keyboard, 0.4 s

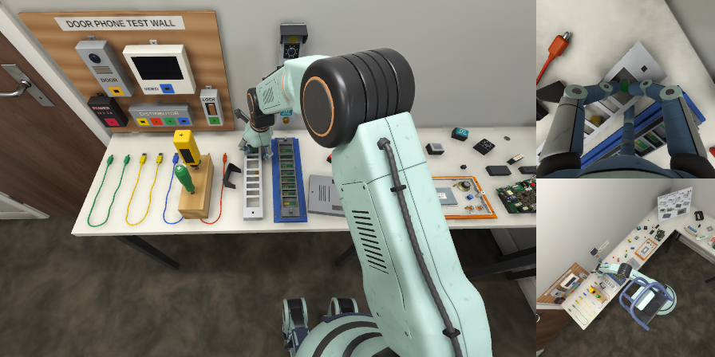R -46 658 519, -14 98 15, 95 9 31, 26, tips 0 -18 143, 12 7 141, -24 21 144. Base. Camera 682, 0 85 52, 100 0 0

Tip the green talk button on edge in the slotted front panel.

> r5 x15
